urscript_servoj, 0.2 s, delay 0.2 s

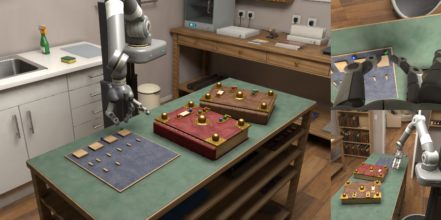R joints 75 43 14 106 -27 38 -127, 295 -472 926, 0 1 -100, 39 92 1, 23, tips 0 -24 176, 30 125 157, 0 22 178, -30 124 157. Torso joints 868. Base. Camera 1200 -1557 1616, -48 77 -42, 85 53 0
servoj([1.3044, 0.7435, 0.2400, 1.8585, -0.4628, 0.6691, -2.2243])
rq_move(217)
set_thumb([0.000, -0.024, 0.176])
set_index([0.030, 0.125, 0.157])
set_middle([0.000, 0.022, 0.178])
set_ring([-0.030, 0.124, 0.157])
set_torso([0.868])
set_base([0.000, 0.000, 0.0000])

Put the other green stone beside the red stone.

servoj([1.3016, 0.7489, 0.2359, 1.8619, -0.4637, 0.6558, -2.2166])
rq_move(216)
set_ring([-0.030, 0.124, 0.158])
set_base([0.000, 0.000, -0.0001])
